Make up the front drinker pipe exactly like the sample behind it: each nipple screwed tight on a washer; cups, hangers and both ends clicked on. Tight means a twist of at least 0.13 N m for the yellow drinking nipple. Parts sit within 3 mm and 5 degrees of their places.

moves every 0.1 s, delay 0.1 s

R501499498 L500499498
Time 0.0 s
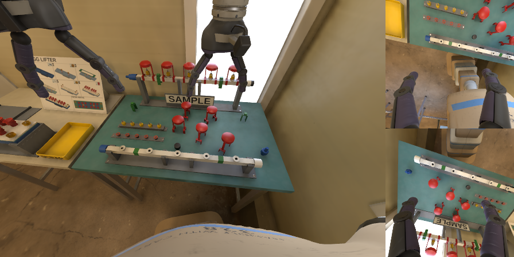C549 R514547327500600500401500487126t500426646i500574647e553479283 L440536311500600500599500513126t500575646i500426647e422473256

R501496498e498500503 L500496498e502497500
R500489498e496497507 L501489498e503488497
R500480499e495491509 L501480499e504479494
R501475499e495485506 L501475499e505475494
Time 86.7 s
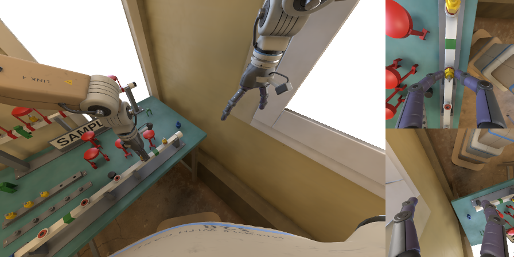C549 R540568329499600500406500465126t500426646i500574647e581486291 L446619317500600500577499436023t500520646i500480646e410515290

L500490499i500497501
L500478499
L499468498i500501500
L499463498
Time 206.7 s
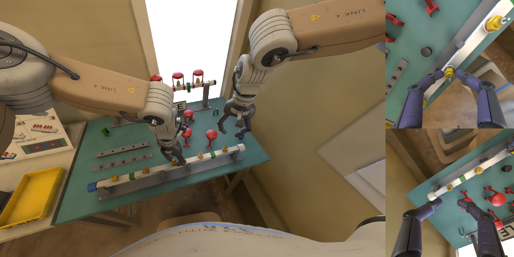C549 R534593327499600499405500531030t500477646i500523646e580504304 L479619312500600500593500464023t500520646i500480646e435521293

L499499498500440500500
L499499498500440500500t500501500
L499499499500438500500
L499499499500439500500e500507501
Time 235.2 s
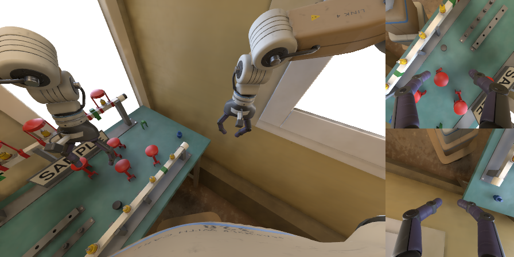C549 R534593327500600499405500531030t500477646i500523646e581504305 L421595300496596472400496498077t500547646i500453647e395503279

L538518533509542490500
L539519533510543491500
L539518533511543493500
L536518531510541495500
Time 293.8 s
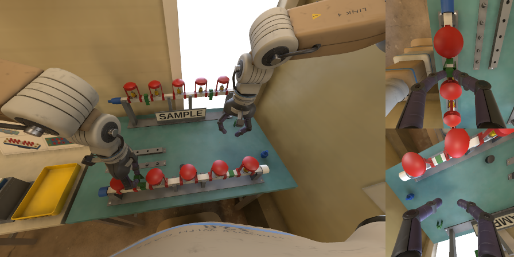C549 R534593327499600499405500531030t500477646i500523646e581504304 L451604291500600500488500599010t500513646i500486646e403511286

hold
hold
hold
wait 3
L501505499498500501500
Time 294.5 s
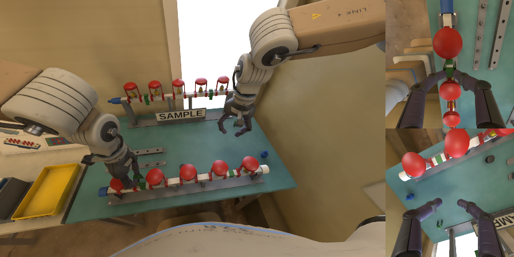C549 R534593327499600499405500531030t500477646i500523646e581504304 L451604291500600500488500599010t500513646i500486646e403511286

L501510499496500501500
L500513499496500501500
L500512499
L500509499499501500500
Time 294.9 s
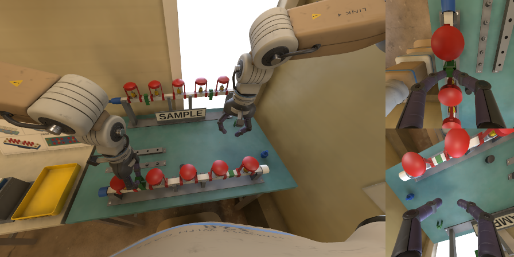C549 R534593327499600499405500531030t500477646i500523646e581504304 L451609291499600495488505599010t500513646i500486646e405515288

L500504498
L500501498500500500500
hold
hold
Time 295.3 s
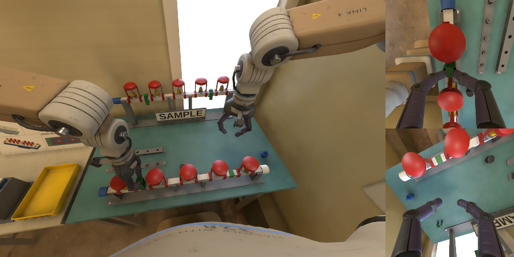C549 R534592327499600499405500531030t500477646i500523646e581504304 L451611291499600494489506599010t500513646i500486646e405517289

L500507499t500477488i500534480
L500516499t500465477i500548462
L500521499t500461472i500553453
L500519499t500461471
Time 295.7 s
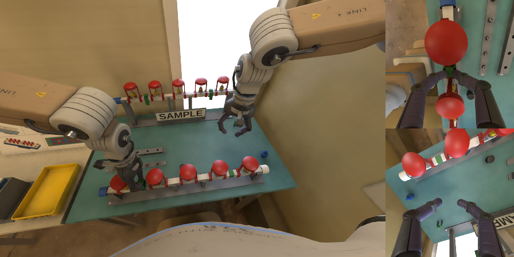C549 R534593327499600499405500531030t500477646i500523646e581504304 L451617291499600494489506599009t500513646i500488646e406521290

L499516499
L500511499e503505502
L500507499e504503501
L500508499
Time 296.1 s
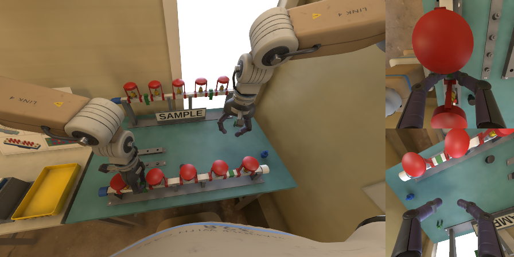C549 R534592327499600500405500531030t500477646i500523646e580504305 L451621291499600495489505599008t500513645i500488645e407523292

L499508499
hold
hold
R503501504501491500500t500498500i500502501 L499504498t500478489i500532483
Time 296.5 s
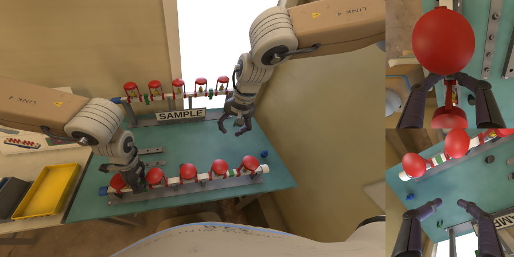C549 R534592327499600500405500531030t500477646i500523646e580504305 L451621292499600495489505599009t500512645i500487645e406523292

R506504510502479500500 L499500498t500501500i500501501
R510507518503467500500 L500499499t500502500i500498501
R512509522504458499500i500501500e500501502 L500496499t500504500i500497500
R514510524504452498500e498500502 L500489499t500506500i500495500
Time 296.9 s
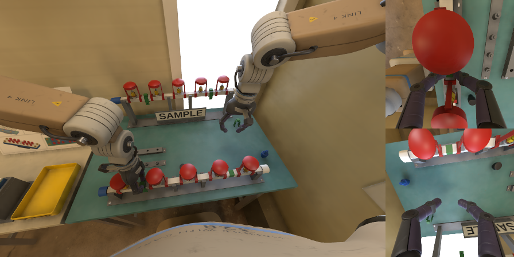C549 R537595333499600502400499497033t500475646i500524647e581505305 L451620291499600494489505599013t500515645i500485646e406523291

R515510525505450498500e501507504 L499480499t500506501i500494500
R516511526505449497500e504514506 L498473500500498500500
R516511526505449496500e504517507 L496469503500496500500i500498500
R515512526505448495500e502517507 L492461508501492500500
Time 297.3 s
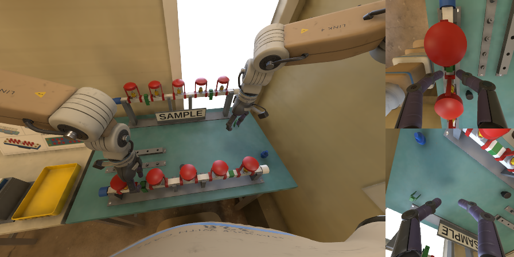C549 R545601345499600508433506426033t500475646i500525647e583509306 L450611292499600495486505599025t500521646i500479646e404516289

R514512526505450495500e502517506 L487455512502488501500
R515511526505450494500e501518506 L484450514501485501500e487467479
R515511525505450493500e500517505 L484450515501485500500e490465476
R515511525504450493500e498516505 L482450517501485500500e494464474
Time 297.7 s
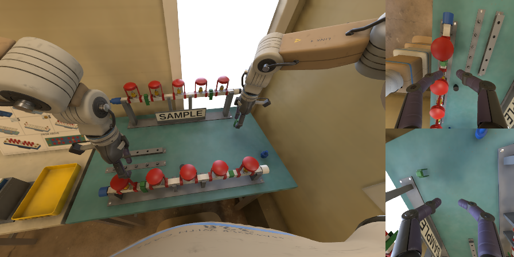C549 R550606355500599513490513401034t500475646i500525647e584514308 L445594297499600496469503595025t500521646i500479646e400506283

R515511526504450492500e497517506 L480453520502484501500e498468476
R515511526505450491500e496518506 L477457523502484501500e500476480
R515511526505450491500e495518505 L475462525501485500500e505479483
R515512526505449490500e493519505 L476470523501487500500e507484489
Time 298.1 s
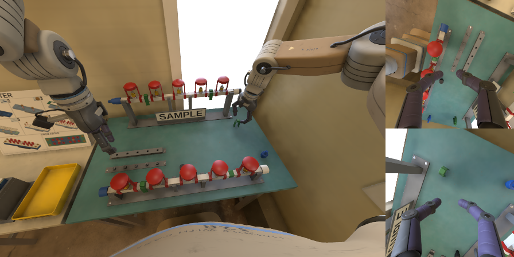C549 R557611367500598518558515420034t500475646i500525647e584521310 L437575307500600499449501586025t500521646i500479646e397493272

R514510525505451490500e492518505 L482479518501491500500
R513510523505455490500e491518505 L488488511501495501500
R512510520504460490500e489518505 L493494505501497501500
R509512514503471492500 L498498501
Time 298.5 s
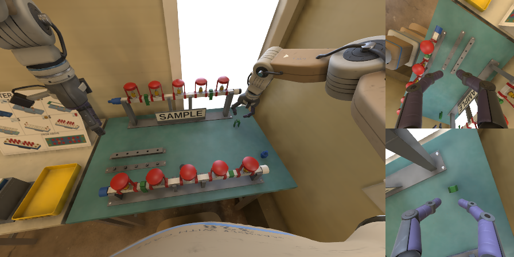C549 R563617377500597523596506474034t500475646i500525647e581529312 L430568314500600500439500579025t500521646i500479646e399489268

R506515509502480495500 L499499499
R502513504502490498500
R501510500501496499500
R500505498
